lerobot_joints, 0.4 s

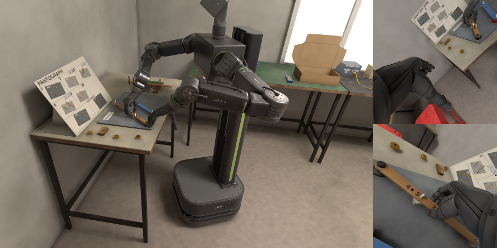R joints 71 38 -97 109 39 -52 58, 493 -50 27, -1 2 -100, 86 51 0, 16, tips 13 25 104, 20 54 105, 6 53 105, -9 36 47, -18 35 43. L joints 127 103 -120 124 92 -63 -8, 398 372 193, 0 0 -100, -87 50 0, 81, tips 13 10 103, 18 -89 104, 3 -90 105, -11 -90 102, -24 -88 86. Torso joints 665. Base. Camera 560 1164 699, -26 -81 -52, -96 27 6
{"right_j1.pos": 71.4, "right_j2.pos": 38.3, "right_j3.pos": -97.5, "right_j4.pos": 109.3, "right_j5.pos": 38.7, "right_j6.pos": -52.5, "right_j7.pos": 57.9, "right_grip.pos": 20, "right_thumb_x.pos": 12.7, "right_thumb_y.pos": 24.9, "right_thumb_z.pos": 104.4, "right_index_x.pos": 20.1, "right_index_y.pos": 53.6, "right_index_z.pos": 105.1, "right_middle_x.pos": 5.5, "right_middle_y.pos": 53.2, "right_middle_z.pos": 105.2, "right_ring_x.pos": -8.8, "right_ring_y.pos": 35.8, "right_ring_z.pos": 47.4, "right_little_x.pos": -18.3, "right_little_y.pos": 34.8, "right_little_z.pos": 43.1, "left_j1.pos": 127.0, "left_j2.pos": 103.4, "left_j3.pos": -120.2, "left_j4.pos": 124.1, "left_j5.pos": 91.5, "left_j6.pos": -62.6, "left_j7.pos": -8.0, "left_grip.pos": 100, "left_thumb_x.pos": 12.6, "left_thumb_y.pos": 10.3, "left_thumb_z.pos": 103.3, "left_index_x.pos": 17.7, "left_index_y.pos": -89.1, "left_index_z.pos": 104.2, "left_middle_x.pos": 3.4, "left_middle_y.pos": -89.6, "left_middle_z.pos": 105.2, "left_ring_x.pos": -10.5, "left_ring_y.pos": -90.1, "left_ring_z.pos": 102.1, "left_little_x.pos": -23.7, "left_little_y.pos": -87.9, "left_little_z.pos": 85.7, "t1.pos": 664.5, "forward.pos": 0.0, "left.pos": 0.0, "turn_left.pos": 0.0}

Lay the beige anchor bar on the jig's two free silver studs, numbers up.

{"right_j1.pos": 71.3, "right_j2.pos": 38.3, "right_j3.pos": -97.5, "right_j4.pos": 109.2, "right_j5.pos": 38.7, "right_j6.pos": -52.5, "right_j7.pos": 57.9, "right_grip.pos": 34, "right_thumb_x.pos": 12.5, "right_thumb_y.pos": 17.8, "right_thumb_z.pos": 104.6, "right_index_x.pos": 20.1, "right_index_y.pos": 61.3, "right_index_z.pos": 105.2, "right_middle_x.pos": 5.4, "right_middle_y.pos": 60.7, "right_middle_z.pos": 105.4, "right_ring_x.pos": -8.8, "right_ring_y.pos": 34.8, "right_ring_z.pos": 48.5, "right_little_x.pos": -18.3, "right_little_y.pos": 34.8, "right_little_z.pos": 44.1, "left_j1.pos": 127.0, "left_j2.pos": 103.4, "left_j3.pos": -120.2, "left_j4.pos": 124.1, "left_j5.pos": 91.5, "left_j6.pos": -62.6, "left_j7.pos": -8.0, "left_grip.pos": 100, "left_thumb_x.pos": 12.6, "left_thumb_y.pos": 10.3, "left_thumb_z.pos": 103.3, "left_index_x.pos": 17.7, "left_index_y.pos": -89.1, "left_index_z.pos": 104.2, "left_middle_x.pos": 3.4, "left_middle_y.pos": -89.6, "left_middle_z.pos": 105.2, "left_ring_x.pos": -10.5, "left_ring_y.pos": -90.1, "left_ring_z.pos": 102.1, "left_little_x.pos": -23.7, "left_little_y.pos": -87.9, "left_little_z.pos": 85.7, "t1.pos": 664.4, "forward.pos": 0.0, "left.pos": 0.1, "turn_left.pos": 0.0}
